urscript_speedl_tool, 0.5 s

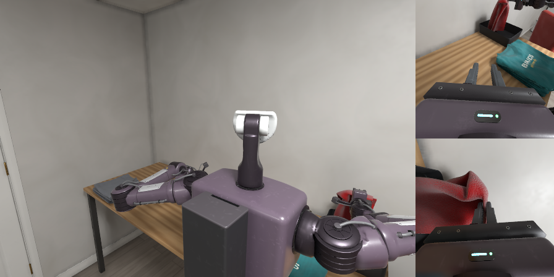R 693 504 918, 49 9 87, 5 -100 7, 7. L 82 536 1036, 91 42 2, 2 0 -100, 29. Base. Camera 779, 0 24 97, 100 0 0

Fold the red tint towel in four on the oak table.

speedl(in_tool([-0.005, 0.077, -0.032, 0.33, 0.00, 0.00]), a=5) # right
rq_move(246) # right
speedl(in_tool([0.000, 0.000, 0.000, 0.00, 0.00, 0.00]), a=5) # left
rq_move(188) # left
set_base([0.000, 0.000, 0.000])
